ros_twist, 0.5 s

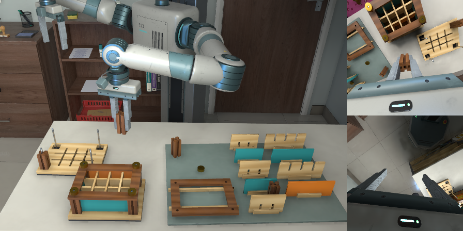R 453 -270 311, 0 0 -100, 0 100 0, 128. L 591 290 188, 0 1 -100, 40 -92 -1, 27. Base. Camera 1204 1005 801, -66 -53 -52, -63 77 1

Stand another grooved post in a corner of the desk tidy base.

right_twist: {linear: {x: 0.000, y: -0.001, z: 0.000}, angular: {x: 0.00, y: 0.00, z: 0.00}}
right_gripper: {position: 0.128}
left_twist: {linear: {x: 0.081, y: -0.229, z: -0.001}, angular: {x: -0.01, y: 0.00, z: 0.23}}
left_gripper: {position: 0.000}
cmd_vel: {linear: {x: 0.000, y: 0.000}, angular: {z: 0.000}}
